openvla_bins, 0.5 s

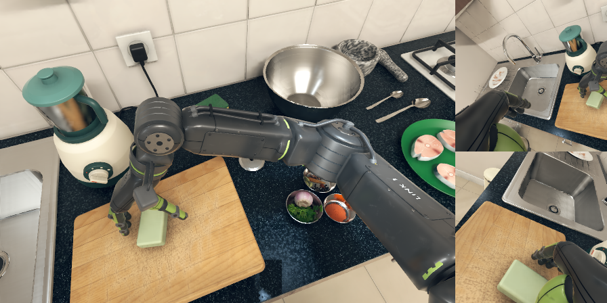R -144 135 502, 27 69 67, -96 25 12, 96, tips 15 -13 123, 21 106 124, 4 106 125, -13 107 121, -28 102 103. L -89 113 101, 3 58 81, 89 35 -28, 96, tips 15 12 123, 21 -106 124, 4 -106 125, -13 -107 122, -28 -104 102. Camera 573, -3 -58 -82

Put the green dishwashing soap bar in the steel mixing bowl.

126 129 129 128 127 126 255 128 131 129 128 125 128 128 126 128 128 125 128 128 125 129 128 128 128 128 128 128 255 128 128 128 128 128 128 128 128 128 128 128 128 128 128 128
